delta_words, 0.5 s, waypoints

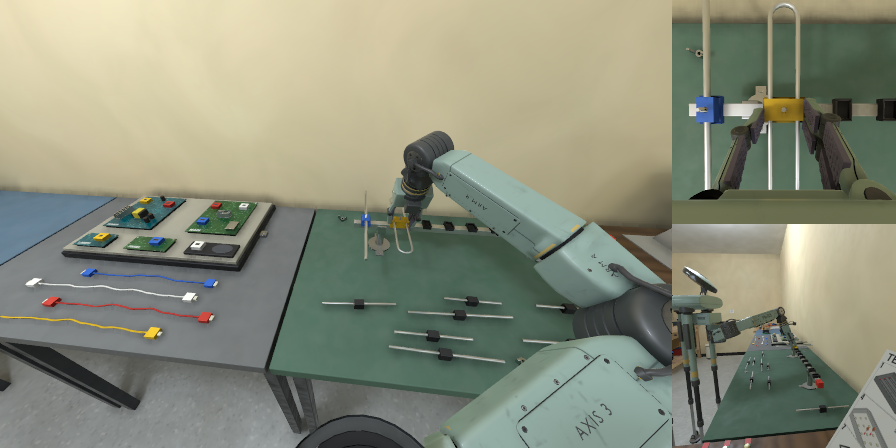R 189 382 524, 4 92 39, 99 0 -11, 49. Base. Camera 500, 0 61 79, 100 0 0

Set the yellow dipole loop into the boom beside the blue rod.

R down 2 tipaway 0 open 15 B500500500
